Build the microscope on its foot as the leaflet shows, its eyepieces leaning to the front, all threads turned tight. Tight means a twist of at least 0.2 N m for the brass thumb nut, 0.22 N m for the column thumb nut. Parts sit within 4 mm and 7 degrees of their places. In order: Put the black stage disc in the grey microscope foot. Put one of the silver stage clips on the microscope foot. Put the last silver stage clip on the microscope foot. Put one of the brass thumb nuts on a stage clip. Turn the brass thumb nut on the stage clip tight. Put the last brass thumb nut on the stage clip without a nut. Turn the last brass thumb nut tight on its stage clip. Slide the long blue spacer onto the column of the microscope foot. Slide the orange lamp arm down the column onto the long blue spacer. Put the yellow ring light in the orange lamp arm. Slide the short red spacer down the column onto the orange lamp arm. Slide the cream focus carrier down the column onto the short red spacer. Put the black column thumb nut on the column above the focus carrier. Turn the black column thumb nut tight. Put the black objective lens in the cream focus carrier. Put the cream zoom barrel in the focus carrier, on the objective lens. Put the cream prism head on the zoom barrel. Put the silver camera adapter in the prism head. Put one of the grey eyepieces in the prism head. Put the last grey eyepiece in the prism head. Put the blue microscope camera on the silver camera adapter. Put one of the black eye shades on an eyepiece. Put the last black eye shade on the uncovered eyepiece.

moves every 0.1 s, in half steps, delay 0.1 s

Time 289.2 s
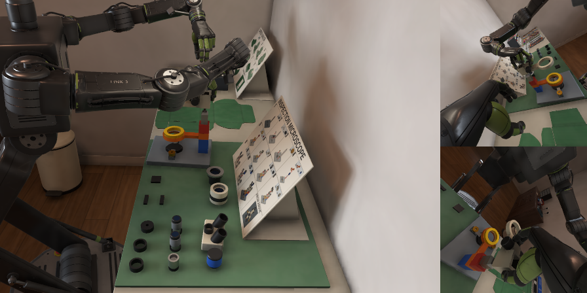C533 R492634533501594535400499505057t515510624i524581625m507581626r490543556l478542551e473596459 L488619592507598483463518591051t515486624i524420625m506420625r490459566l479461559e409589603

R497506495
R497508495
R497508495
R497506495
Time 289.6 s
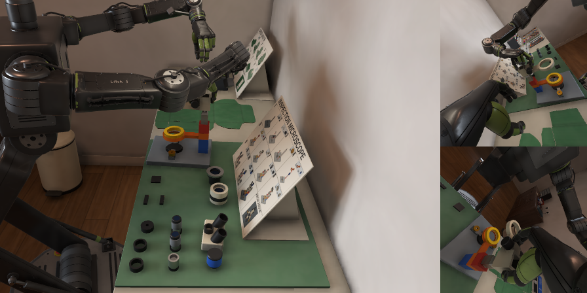C533 R492636533500593536400499504057t515510624i524581625m507581626r490543556l478542551e473597459 L488619592507598483463518591051t515486624i524420625m506420625r490459566l479461559e409589603

R497506495
R497506495
R497506495
R497506495
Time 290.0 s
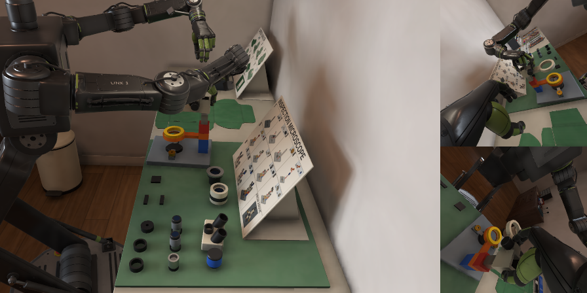C533 R492638533500593536400499504057t515510624i524581625m507581626r490543556l478542551e473598459 L488619592507598483463518591051t515486624i524420625m506420625r490459566l479461559e409589603

R497508497
R497508497
R497506497
R497502495
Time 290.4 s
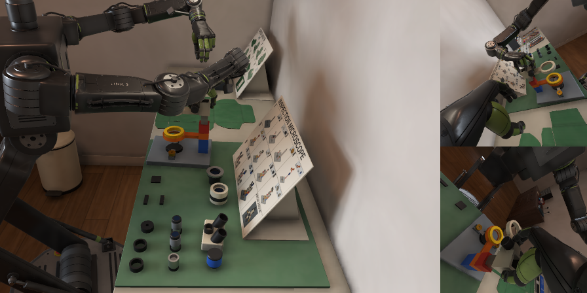C533 R492641533500593536400499504057t515510624i524581625m507581626r490543556l478542551e473599459 L488619592507598483463518591051t515486624i524420625m506420625r490459566l479461559e409589603

hold
R497496495
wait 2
R497504497
R497520497
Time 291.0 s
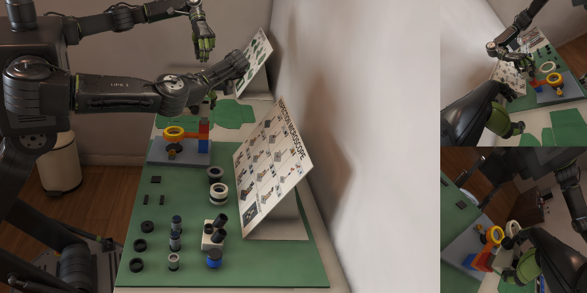C533 R492641533500593536400499504057t515510624i524581625m507581626r490543556l478542551e472600459 L488619592507598483463518591051t515486624i524420625m506420625r490459566l479461559e409589603

R497530495
R497526495
R497518495
R497512497
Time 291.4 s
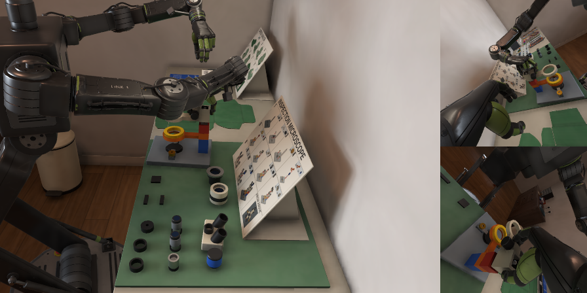C533 R492648533500593536400499504057t515510624i524581625m507581626r490543556l478542551e472603460 L488619592507598483463518591051t515486624i524420625m506420625r490459566l479461559e409589603

R497508497
hold
hold
hold
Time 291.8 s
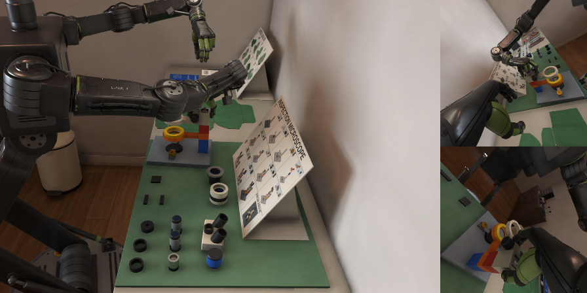C533 R492650533500593536400499504057t515510624i524581625m507581626r490543556l478542551e471603460 L488619592507598483463518591051t515486624i524420625m506420625r490459566l479461559e409589603

R497498495t501514499i499493499m499493498
Rt500499500i500499500m500499500
Rt500498500i500502500m500502500
Rt500496500i500504500m500504500
